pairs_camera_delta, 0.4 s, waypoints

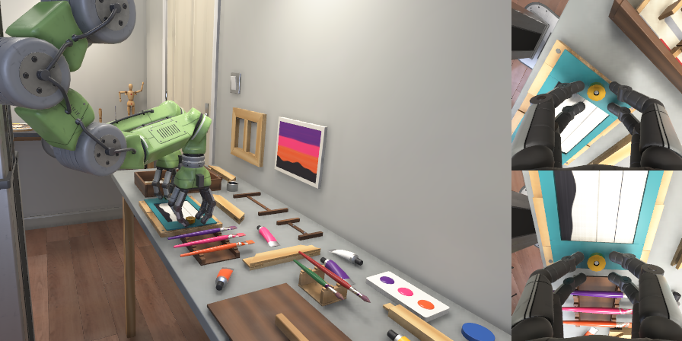R -174 130 994, -7 97 25, 83 -8 55, 36, tips 19 -26 147, 18 26 146, -18 26 146, -18 -25 146. L -277 76 1179, -7 97 24, 39 -20 90, 35, tips 19 25 146, 18 -26 146, -18 -26 147, -18 25 146. Base. Camera 419, 7 -97 -25

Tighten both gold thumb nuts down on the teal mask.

R: position x=+12 y=+0 z=+8 rotation rx=+3.7 ry=-54.1 rz=-13.6 thumb thumb_x=+0 thumb_y=+0 thumb_z=+0 index index_x=+0 index_y=+0 index_z=+0 middle middle_x=+0 middle_y=+0 middle_z=+0 ring ring_x=+0 ring_y=+0 ring_z=+0 | L: position x=+7 y=-3 z=+10 rotation rx=+3.1 ry=-46.2 rz=-11.5 grip=-1 thumb thumb_x=+0 thumb_y=+0 thumb_z=+0 index index_x=+0 index_y=+0 index_z=+0 ring ring_x=+0 ring_y=+0 ring_z=+0 | base forward=+0 left=+0 turn_left=+0.0
